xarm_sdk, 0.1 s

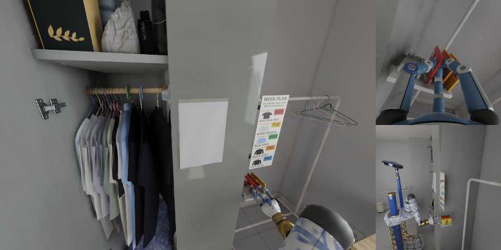R 393 -498 1052, 97 -21 14, -21 -98 1, 8, tips 0 -12 148, 9 6 148, -10 6 148. Base. Head -24 19. Camera 25 113 1658, 86 -38 -32, -41 -91 0
arm.set_servo_cartesian([393.4, -498.5, 1052.3, 5.6, -81.9, 162.3])
arm.set_gripper_position(45)
arm.move_thumb(0.0, -12.4, 147.7)
arm.move_index(9.2, 6.0, 148.0)
arm.move_middle(-10.1, 6.2, 147.6)
base.move(0.0, 0.0, 0.0)
head.move(-23.9, 18.9)

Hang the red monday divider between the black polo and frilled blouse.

arm.set_servo_cartesian([392.8, -499.1, 1053.2, 5.6, -81.9, 163.4])
arm.set_gripper_position(18)
arm.move_thumb(0.0, -12.6, 146.1)
arm.move_index(9.5, 5.3, 147.3)
arm.move_middle(-4.1, 2.2, 146.6)
base.move(-0.1, 0.1, 0.0)
